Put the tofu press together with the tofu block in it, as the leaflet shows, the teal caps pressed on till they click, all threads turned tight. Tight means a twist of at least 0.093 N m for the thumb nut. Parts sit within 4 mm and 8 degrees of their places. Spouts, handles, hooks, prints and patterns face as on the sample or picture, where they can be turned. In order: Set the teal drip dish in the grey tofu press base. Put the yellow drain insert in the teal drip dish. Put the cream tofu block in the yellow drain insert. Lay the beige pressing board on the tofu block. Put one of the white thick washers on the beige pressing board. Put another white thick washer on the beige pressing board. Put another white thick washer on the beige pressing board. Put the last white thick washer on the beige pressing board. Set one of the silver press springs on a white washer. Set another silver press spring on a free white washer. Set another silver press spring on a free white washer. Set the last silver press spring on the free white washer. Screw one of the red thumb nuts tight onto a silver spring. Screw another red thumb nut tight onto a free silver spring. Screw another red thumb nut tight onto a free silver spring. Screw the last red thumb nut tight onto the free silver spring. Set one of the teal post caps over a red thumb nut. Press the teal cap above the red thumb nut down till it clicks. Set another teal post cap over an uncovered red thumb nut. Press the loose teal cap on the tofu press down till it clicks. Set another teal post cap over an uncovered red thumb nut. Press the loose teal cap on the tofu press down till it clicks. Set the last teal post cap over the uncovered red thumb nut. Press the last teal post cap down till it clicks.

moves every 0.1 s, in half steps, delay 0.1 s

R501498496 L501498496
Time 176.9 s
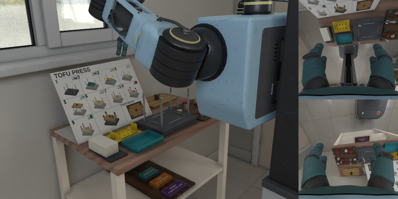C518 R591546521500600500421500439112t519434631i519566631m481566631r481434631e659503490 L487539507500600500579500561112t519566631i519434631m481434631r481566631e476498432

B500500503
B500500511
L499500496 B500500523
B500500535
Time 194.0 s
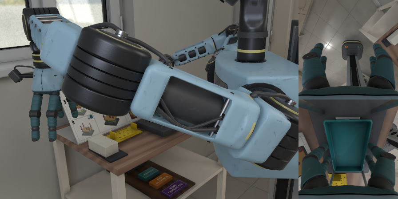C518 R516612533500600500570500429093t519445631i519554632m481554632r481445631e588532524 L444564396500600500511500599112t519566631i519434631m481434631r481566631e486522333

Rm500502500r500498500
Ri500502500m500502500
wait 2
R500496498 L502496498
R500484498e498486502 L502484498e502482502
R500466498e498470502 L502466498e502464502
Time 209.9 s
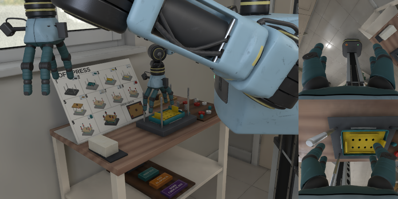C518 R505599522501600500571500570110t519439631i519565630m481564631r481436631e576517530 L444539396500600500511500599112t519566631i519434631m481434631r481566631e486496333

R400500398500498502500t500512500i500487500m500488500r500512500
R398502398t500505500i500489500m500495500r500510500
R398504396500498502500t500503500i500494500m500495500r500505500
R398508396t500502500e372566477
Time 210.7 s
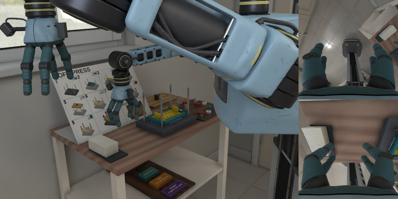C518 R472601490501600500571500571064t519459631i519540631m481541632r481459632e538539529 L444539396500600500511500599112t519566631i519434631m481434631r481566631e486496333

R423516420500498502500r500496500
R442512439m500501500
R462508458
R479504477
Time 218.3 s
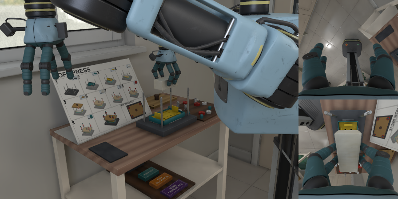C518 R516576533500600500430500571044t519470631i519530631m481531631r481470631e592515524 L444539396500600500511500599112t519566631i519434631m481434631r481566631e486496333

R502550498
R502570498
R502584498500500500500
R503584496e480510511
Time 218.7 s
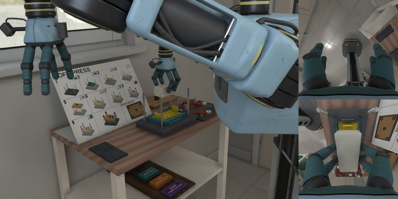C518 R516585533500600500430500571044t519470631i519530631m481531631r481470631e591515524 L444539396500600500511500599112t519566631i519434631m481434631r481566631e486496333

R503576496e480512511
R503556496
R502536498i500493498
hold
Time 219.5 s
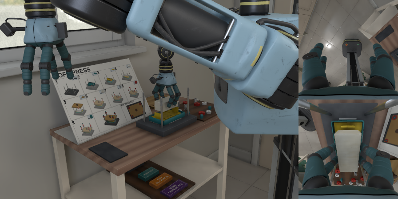C518 R516600533500600500430500571044t519470631i519530630m481531631r481470631e588517526 L444539396500600500511500599112t519566631i519434631m481434631r481566631e486496333

hold
R501498496
R503502496
R502508498
R502512498
R502520498
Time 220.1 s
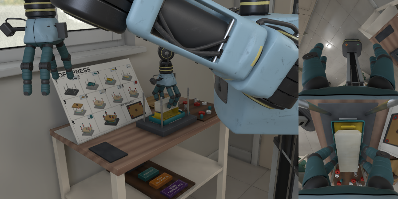C518 R516601533500600500430500571044t519470631i519530630m481531631r481470631e587517526 L444539396500600500511500599112t519566631i519434631m481434631r481566631e486496333

R502524498
R502528498
R502526498
R502522498
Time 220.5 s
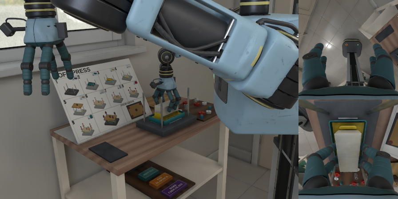C518 R516605533500600500430500571044t519470631i519530630m481531631r481470631e586517527 L444539396500600500511500599112t519566631i519434631m481434631r481566631e486496333

R503516496
hold
R501504496t500503499i500495499m500495499r500505499
Rt500501500i500498500m500498500r500502500
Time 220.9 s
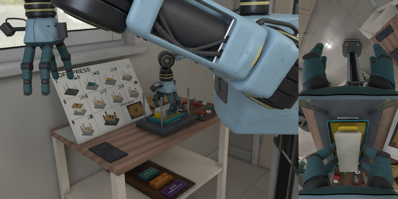C518 R516608533500600500430500571044t519470631i519530630m481531631r481470631e584518528 L444539396500600500511500599112t519566631i519434631m481434631r481566631e486496333

Rt500499500i500501500m500501500r500499500
R502498498t500497500i500503500m500503500r500497500
Rt500495500i500505500m500505500r500495500
Rt500485500i500515500m500515500r500485500
Rt500488500i500512500m500512500r500487500
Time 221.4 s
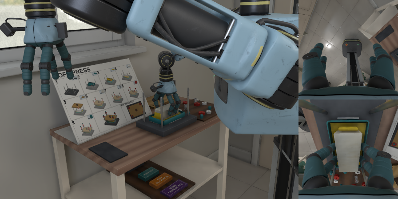C518 R516608533500600500430500571050t519467631i519533631m481533631r481468631e584518528 L444539396500600500511500599112t519566631i519434631m481434631r481566631e486496333

Rt500492500i500508500m500508500r500491500
hold
hold
hold
hold
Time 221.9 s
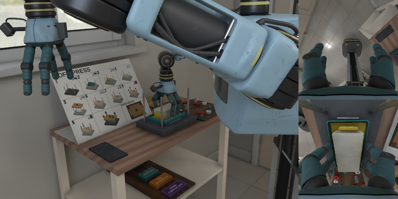C518 R516608533500600500430500571073t519455631i519544631m481544631r481456631e584518528 L444539396500600500511500599112t519566631i519434631m481434631r481566631e486496333

R502488498
R502474498
R500448498
R500424498e522496489
R502398498e533494485
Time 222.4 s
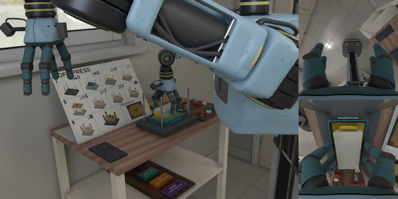C518 R516605533500600500430500571073t519455631i519544631m481544631r481456631e586517527 L444539396500600500511500599112t519566631i519434631m481434631r481566631e486496333

R502380498e531496484
R502380498
R503390496
R503416496
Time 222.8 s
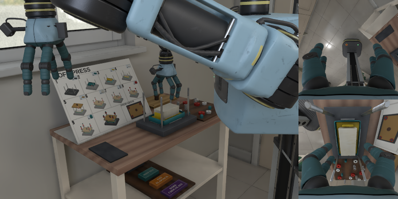C518 R516588533500600500430499571073t519455631i519544631m481545631r481455631e591516524 L444539396500600500511500599112t519566631i519434631m481434631r481566631e486496333

R502440498
R502466498
hold
hold
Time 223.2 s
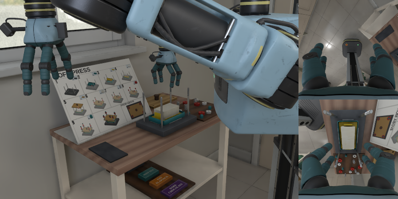C518 R516576533500600500430500571073t519455631i519544631m481545631r481455631e593515524 L444539396500600500511500599112t519566631i519434631m481434631r481566631e486496333

hold
hold
B497497500
B490490500
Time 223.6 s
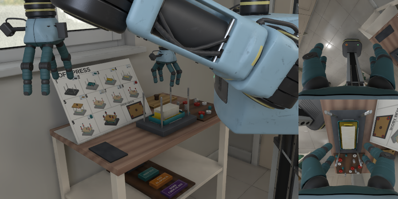C518 R517576533500600500430500571073t519455631i519544631m481545631r481455631e593515524 L444539396500600500511500599112t519566631i519434631m481434631r481566631e486496333

B479479500
B469469500
B462462500
B459459500
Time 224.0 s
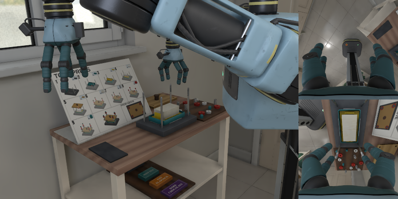C518 R527576541500600500430500571073t519455631i519544631m481545631r481455631e602515530 L455539404500600500511500599112t519566631i519434631m481434631r481566631e495496339

B459459500
B463463500
B470470500
B480480500
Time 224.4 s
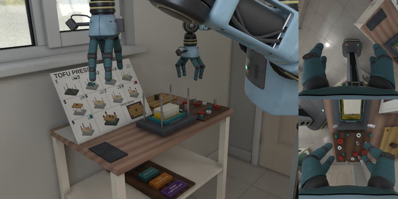C518 R546576557500600500430500571073t519455631i519544631m481545631r481455631e620515545 L474539420500600500511500599112t519566631i519434631m481434631r481566631e513496355

B491491500
hold
hold
hold
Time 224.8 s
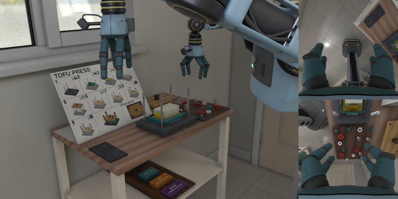C518 R550576559500600500430500571073t519455631i519544631m481545631r481455631e626515550 L478539422500600500511500599112t519566631i519434631m481434631r481566631e519496359

R504500503
hold
hold
hold
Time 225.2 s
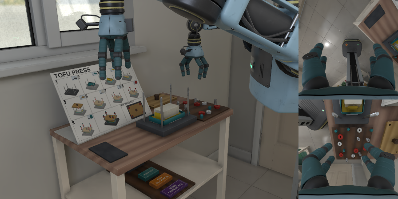C518 R550576560500600500430500571073t519455631i519544631m481545631r481455631e626515550 L478539423500600500511500599112t519566631i519434631m481434631r481566631e519496359

hold
R498500502500504500500t500511500i500489500m500489500r500511500
R495504509500508502500t500513500i500487500m500488500r500512500
R487512522497518504500t500512500i500487500m500488500r500512500
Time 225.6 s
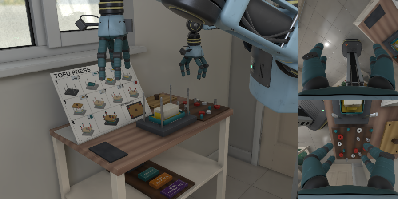C518 R549576560500600500431500572063t519461631i519540631m481540631r481460631e625515550 L477539422500600500511500599112t519566631i519434631m481434631r481566631e519496359

R477518533497526504500t500502500i500497500m500497500r500503500
R465526545495536505500t500509499i500486498m500486498r500514498
R458530554495542507500t500502500i500496500m500496500r500504500
R455532560497548510500t500511498i500484497m500484497r500516497
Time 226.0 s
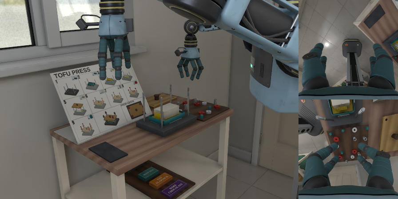C518 R545579565498600498442500582041t519471631i519528630m481528631r481471631e622516552 L478539423500600500511500599112t519566631i519434631m481434631r481566631e519496359

R455534562497550510500t500500501i500502501m500501501r500499501
R454534564499550510500
R453534562499550510500t500496501m500506501r500494501
R452534564501550510500
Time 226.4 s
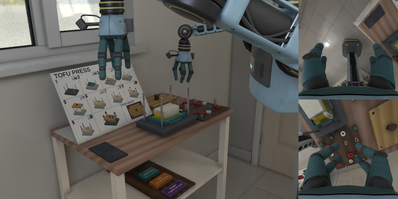C518 R537585576492600496466501594037t519473631i519526631m481526631r481474631e615518555 L478539423500600500511500599112t519566631i519434631m481434631r481566631e519496359

R450534563501550510500
R453534562501550510500
R453534562501550510500
R453534562502550512500
